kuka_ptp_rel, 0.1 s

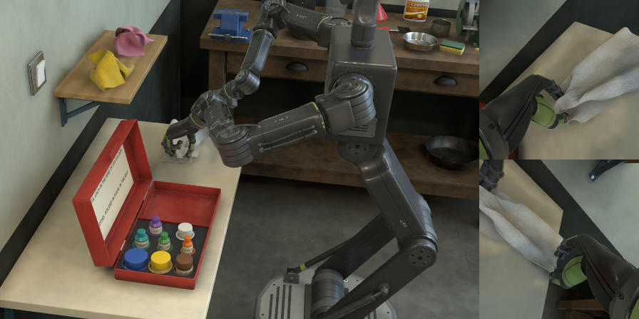R joints 90 46 -125 119 -160 71 -75, 482 -217 865, 17 -13 -98, 98 -10 18, 36, tips 15 21 125, 24 72 125, 7 72 125, -10 40 66, -21 39 60. L joints 69 18 -89 92 34 -74 76, 530 -7 865, 1 0 -100, -99 10 -1, 36, tips 15 -22 125, 24 -73 125, 7 -73 126, -10 -40 66, -21 -39 60. Torso joints 441. Base. Camera 212 1746 1965, 6 -84 -53, -99 -10 5

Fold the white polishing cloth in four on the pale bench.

R: PTP_REL {A1 0.95, A2 0.54, A3 0.23, A4 0.80, A5 0.88, A6 0.23, A7 -0.67}
R: GRIP(37.4)
R: SET_thumb({thumb_x -0.1, thumb_y -1.2, thumb_z 0.0})
R: SET_middle({middle_x 0.0, middle_y 0.9, middle_z 0.0})
L: PTP_REL {A1 0.54, A2 0.24, A3 0.48, A4 0.69, A5 0.62, A6 -0.74, A7 -0.26}
L: GRIP(37.5)
L: SET_thumb({thumb_x -0.1, thumb_y 1.2, thumb_z 0.0})
L: SET_index({index_x 0.0, index_y -1.0, index_z 0.0})
